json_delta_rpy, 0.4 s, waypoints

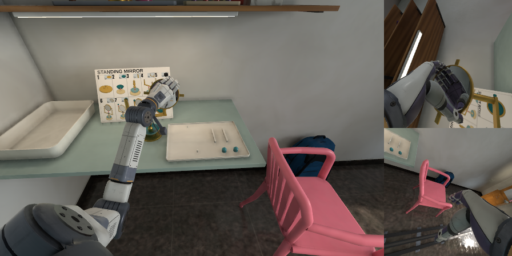R 419 -269 304, 0 0 -100, 99 17 0, 96, tips 15 -12 123, 21 106 124, 4 106 125, -13 107 122, -28 104 102. L 624 570 234, 66 67 -34, -72 42 -56, 96, tips 15 26 116, 22 -119 116, 4 -119 119, -12 -115 117, -28 -110 98. Base. Head 36 36. Camera 121 52 569, 65 47 -59, 59 -81 0

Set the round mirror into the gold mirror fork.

{"right": {"position": {"x": -0.2, "y": -0.2, "z": -0.1}, "rotation": {"roll": -0.1, "pitch": 0.0, "yaw": 0.0}, "thumb": {"thumb_x": 0.0, "thumb_y": 0.1, "thumb_z": 0.0}, "index": {"index_x": 0.0, "index_y": -0.1, "index_z": 0.0}, "ring": {"ring_x": 0.0, "ring_y": -0.1, "ring_z": 0.0}}, "left": {"position": {"x": -46.9, "y": 74.2, "z": 0.1}, "rotation": {"roll": 7.8, "pitch": -19.0, "yaw": 3.8}, "thumb": {"thumb_x": -4.8, "thumb_y": -8.8, "thumb_z": 3.1}, "index": {"index_x": -1.7, "index_y": 12.5, "index_z": 4.5}, "middle": {"middle_x": 0.5, "middle_y": 11.5, "middle_z": 3.2}, "ring": {"ring_x": 1.0, "ring_y": 7.0, "ring_z": 2.0}}, "base": {"forward": 0.1, "left": -0.2, "turn_left": 0.0}, "head": {"pan": -0.1, "tilt": 0.0}}
